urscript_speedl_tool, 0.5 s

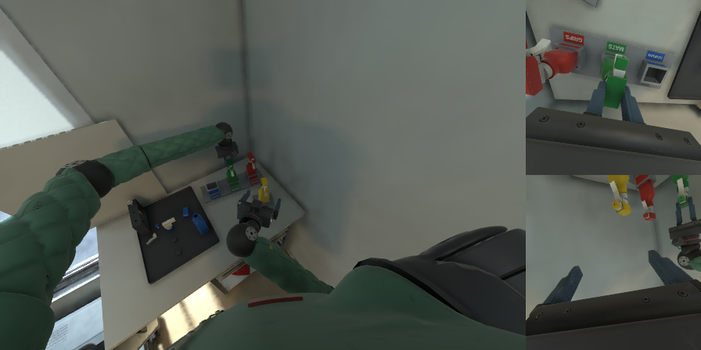R 3 554 370, 28 36 89, -95 0 30, 110. L -186 691 696, -1 100 2, -91 0 -41, 25. Base. Camera 902, 0 75 66, 100 0 0

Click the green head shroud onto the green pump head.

speedl(in_tool([0.000, -0.001, -0.003, 0.00, 0.00, 0.00]), a=5) # right
rq_move(0) # right
speedl(in_tool([0.004, 0.002, 0.024, 0.00, 0.00, 0.00]), a=5) # left
rq_move(211) # left
set_base([0.000, 0.000, 0.000])
